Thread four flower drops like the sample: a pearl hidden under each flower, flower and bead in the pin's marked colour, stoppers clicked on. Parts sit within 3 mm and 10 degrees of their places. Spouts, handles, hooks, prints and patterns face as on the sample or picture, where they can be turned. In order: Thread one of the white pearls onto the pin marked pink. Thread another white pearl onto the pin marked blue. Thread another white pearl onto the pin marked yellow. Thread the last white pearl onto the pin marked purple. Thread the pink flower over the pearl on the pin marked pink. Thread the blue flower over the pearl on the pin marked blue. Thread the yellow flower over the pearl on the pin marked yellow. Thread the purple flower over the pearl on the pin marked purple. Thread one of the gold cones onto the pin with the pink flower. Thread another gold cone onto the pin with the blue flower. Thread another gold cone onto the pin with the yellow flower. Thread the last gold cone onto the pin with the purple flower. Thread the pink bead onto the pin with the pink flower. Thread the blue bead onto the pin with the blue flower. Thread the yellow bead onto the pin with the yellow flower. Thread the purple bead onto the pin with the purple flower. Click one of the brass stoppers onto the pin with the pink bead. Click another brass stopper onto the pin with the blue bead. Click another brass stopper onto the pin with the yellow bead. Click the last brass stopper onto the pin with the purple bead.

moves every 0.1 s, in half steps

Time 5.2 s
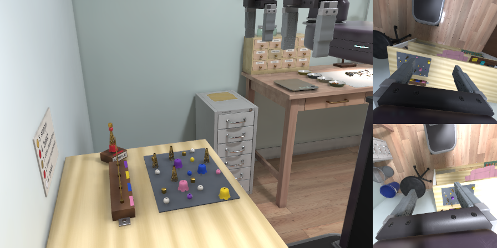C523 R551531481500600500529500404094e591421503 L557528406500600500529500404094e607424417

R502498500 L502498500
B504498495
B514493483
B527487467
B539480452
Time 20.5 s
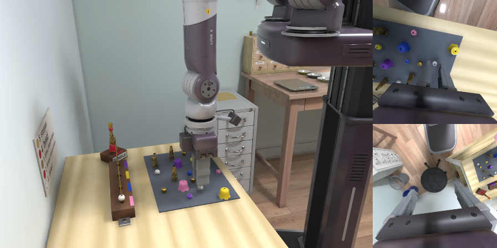C523 R515531528500600500492500400094e560420534 L506604407500600500526500403021e514477412

Re498500500 L502532502e500534502
L502522502e498524498
L502512500e498514498
Le502506502
hold
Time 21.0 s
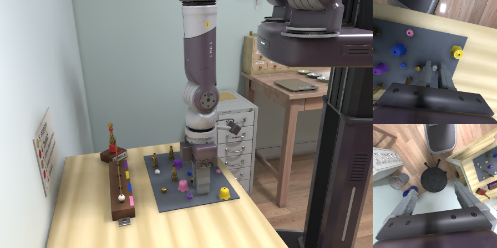C523 R515531528500600500492500400094e560421534 L506609407500600500526500403021e513482412

hold
L502500502500500500490
hold
hold
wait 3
Re500500498 L502488502e514492507
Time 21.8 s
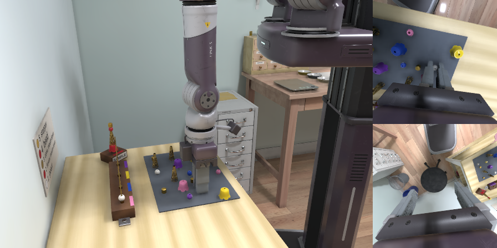C523 R515531528500600500492500400094e560421534 L506609407500600500526500403013e514482412

L498474502e518478511
L486454499
L470442497
L446440496
L424442493
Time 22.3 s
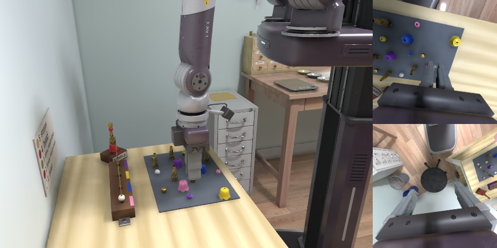C523 R515531528500600500492500400094e560420534 L500598406500600500526500403013e516473415

L412444491
L410446491
L410446491
L412448491
L418456491
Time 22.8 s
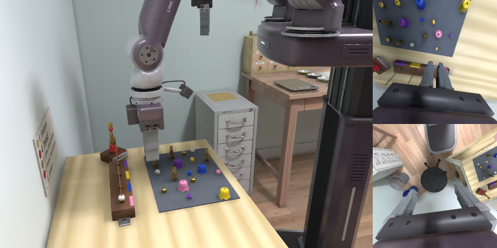C523 R515531528500600500492500400094e560420534 L476584403500600500526500403013e512468418

L426468493
L440484496
L452494496
L468500497
L480498499
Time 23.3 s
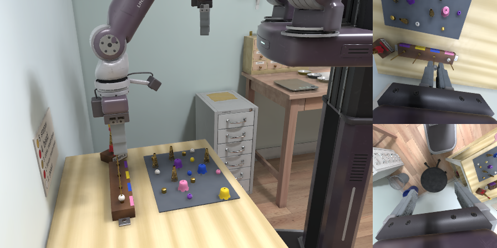C523 R515531528500600500492500400094e560420534 L461580402500600500526500403013e507473419

L492498500
hold
hold
hold
L502502502
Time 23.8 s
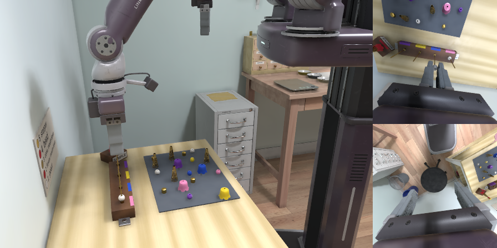C523 R515531528500600500492500400094e560420534 L460580401500600500526500403013e506474419

L502506502
L502508502
L502508502
L502508502
L502510500
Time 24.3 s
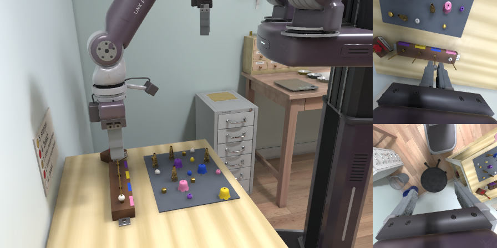C523 R515531528500600500492500400094e560420534 L460583402500600500526500403013e506475419

L502512500
L502518500
L502530502
L502544502
L502550502
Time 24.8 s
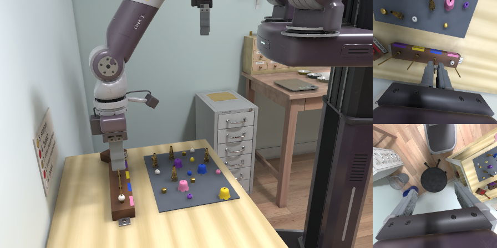C523 R515531528500600500492500400094e560420534 L460591401500600500526500403013e504481418

L502552502
L502544500
L502536500
L500522500
L500512502
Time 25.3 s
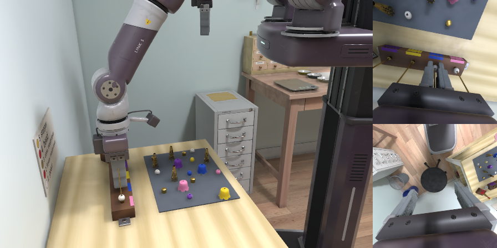C523 R515531528500600500492500400094e560420534 L460601401500600500526500403013e503491418

L502504502
hold
hold
L502498502500500500508
hold
